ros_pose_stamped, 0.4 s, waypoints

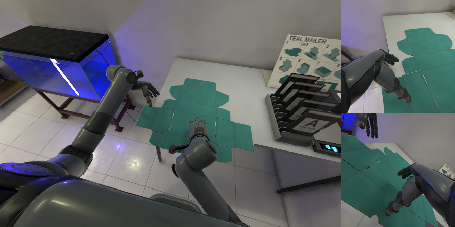R 423 -14 838, 23 -1 -97, 97 7 23, 96, tips 17 -13 122, 29 106 123, 6 107 125, -18 107 121. L 578 219 858, -22 -55 -80, -95 -5 30, 96, tips 17 13 122, 29 -106 124, 6 -107 125, -18 -107 121. Base. Camera 123 18 1368, 59 14 -79, 23 -97 0
right_pose: {position: {x: 0.4233, y: -0.0144, z: 0.8381}, orientation: {x: 0.679, y: 0.725, z: 0.076, w: 0.089}}
right_gripper: {position: 0.0960}
right_thumb: {thumb_x: 0.0169, thumb_y: -0.0129, thumb_z: 0.1219}
right_index: {index_x: 0.0291, index_y: 0.1060, index_z: 0.1235}
right_middle: {middle_x: 0.0056, middle_y: 0.1068, middle_z: 0.1246}
right_ring: {ring_x: -0.0180, ring_y: 0.1069, ring_z: 0.1210}
left_pose: {position: {x: 0.5783, y: 0.2186, z: 0.8578}, orientation: {x: 0.717, y: -0.622, z: 0.102, w: 0.298}}
left_gripper: {position: 0.0960}
left_thumb: {thumb_x: 0.0168, thumb_y: 0.0128, thumb_z: 0.1219}
left_index: {index_x: 0.0290, index_y: -0.1057, index_z: 0.1236}
left_middle: {middle_x: 0.0056, middle_y: -0.1072, middle_z: 0.1245}
left_ring: {ring_x: -0.0180, ring_y: -0.1070, ring_z: 0.1210}
base: {forward: 0.0000, left: 0.0000, turn_left: 0.000}

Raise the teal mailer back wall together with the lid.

right_pose: {position: {x: 0.3839, y: 0.0177, z: 0.8049}, orientation: {x: 0.678, y: 0.724, z: 0.093, w: 0.091}}
right_thumb: {thumb_x: 0.0168, thumb_y: -0.0127, thumb_z: 0.1219}
right_index: {index_x: 0.0288, index_y: 0.1057, index_z: 0.1233}
right_middle: {middle_x: 0.0056, middle_y: 0.1069, middle_z: 0.1246}
right_ring: {ring_x: -0.0180, ring_y: 0.1068, ring_z: 0.1211}
left_pose: {position: {x: 0.6125, y: 0.2170, z: 0.8630}, orientation: {x: 0.701, y: -0.553, z: 0.180, w: 0.412}}
left_thumb: {thumb_x: 0.0168, thumb_y: 0.0126, thumb_z: 0.1220}
left_index: {index_x: 0.0290, index_y: -0.1061, index_z: 0.1237}
left_middle: {middle_x: 0.0056, middle_y: -0.1069, middle_z: 0.1246}
base: {forward: -0.0001, left: 0.0000, turn_left: 0.000}
